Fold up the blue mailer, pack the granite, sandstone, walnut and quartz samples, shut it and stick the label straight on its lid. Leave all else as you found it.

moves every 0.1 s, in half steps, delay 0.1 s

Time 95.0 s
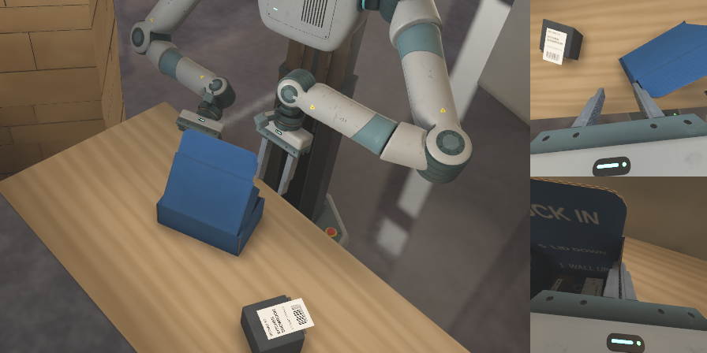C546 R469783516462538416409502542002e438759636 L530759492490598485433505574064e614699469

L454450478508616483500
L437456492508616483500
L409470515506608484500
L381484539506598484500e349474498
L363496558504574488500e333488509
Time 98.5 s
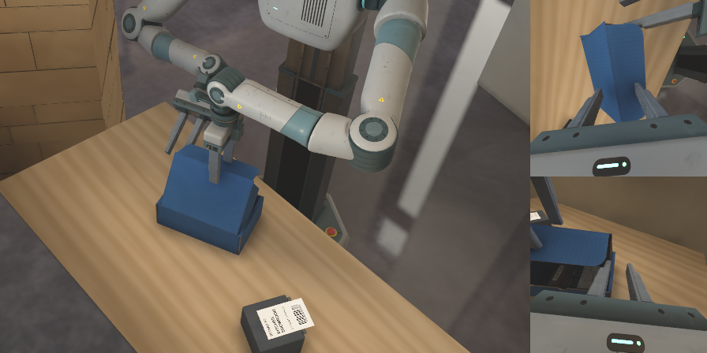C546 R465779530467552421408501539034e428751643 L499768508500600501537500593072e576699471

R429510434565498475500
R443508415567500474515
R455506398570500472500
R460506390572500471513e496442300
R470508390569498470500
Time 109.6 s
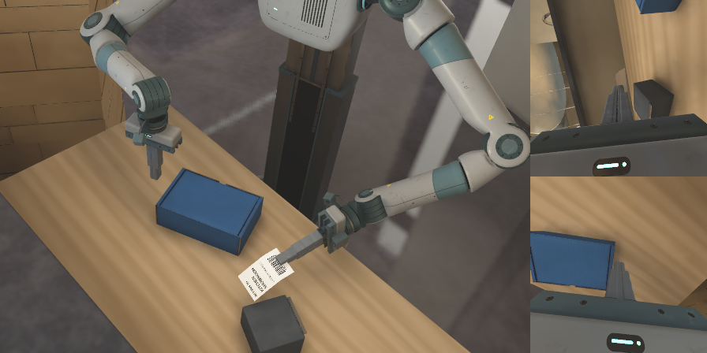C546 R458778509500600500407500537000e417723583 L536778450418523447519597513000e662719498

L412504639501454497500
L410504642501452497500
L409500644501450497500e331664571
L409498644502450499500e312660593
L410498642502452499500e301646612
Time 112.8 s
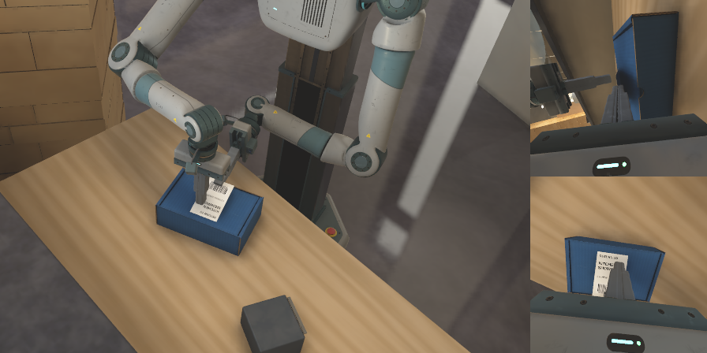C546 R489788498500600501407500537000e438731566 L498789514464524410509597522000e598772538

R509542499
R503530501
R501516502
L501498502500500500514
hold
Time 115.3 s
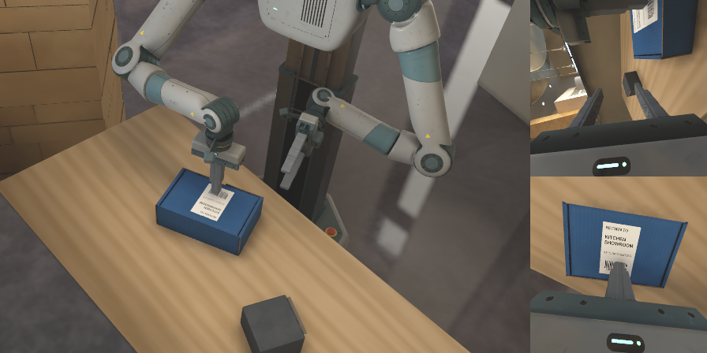C546 R497794515500600500407500537000e438739574 L540770506464524410509597522090e642761533

R503520505
hold
R497500502500500500510
R486458504500500500509e467458484
R462414508500500500531e431408472
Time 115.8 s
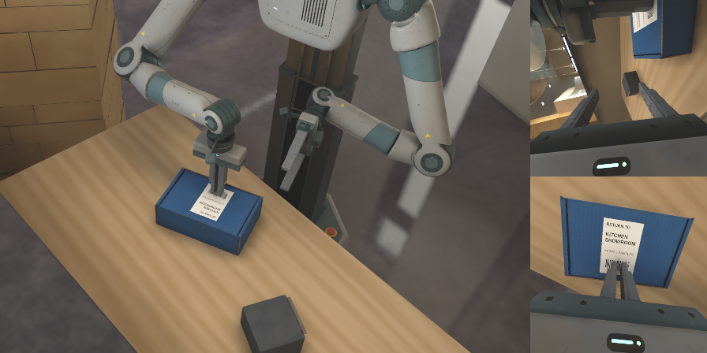C546 R498796515500600500407500537010e439740575 L540770506464524410509597523090e642761533

R418396514e399388493
R375408526502500499540e385398534
R342432534502500499530e385418573
R328444534502500499537
R323452535
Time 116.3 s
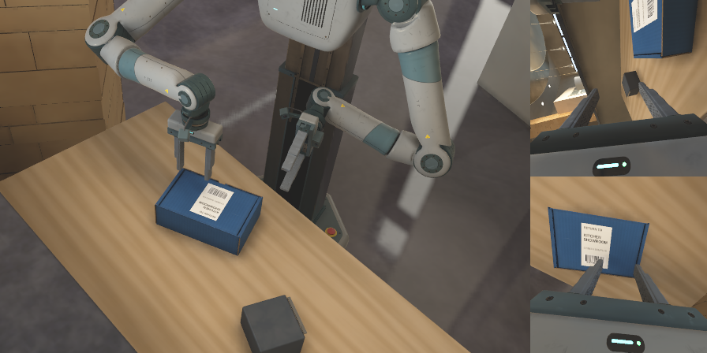C546 R475779519500600500407500537099e417721581 L540769506464524410509597523090e642762533

R333454531
R376468523
R430480514
hold
hold
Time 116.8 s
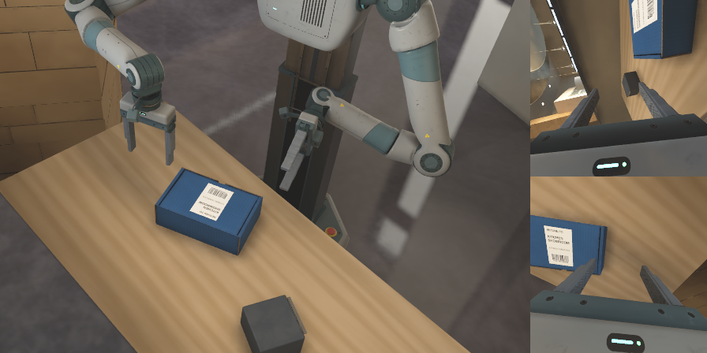C546 R452773523501600500407501537100e406713594 L540769507464524410509597523090e642762533

hold
hold
hold
hold
hold
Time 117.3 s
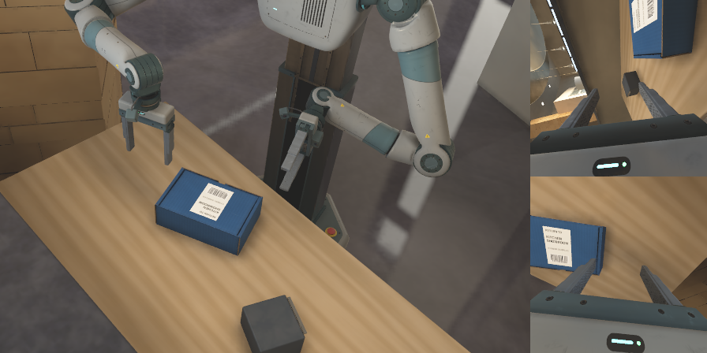C546 R452773523500600500407500537100e406713594 L540769506464524410509597523090e642762533

R503498501
hold
hold
hold
hold
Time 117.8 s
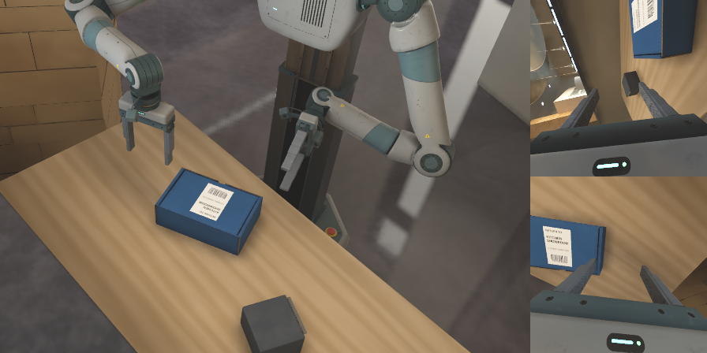C546 R452773523500600500407500537100e406713594 L540770506464524410509597523090e642762533

done
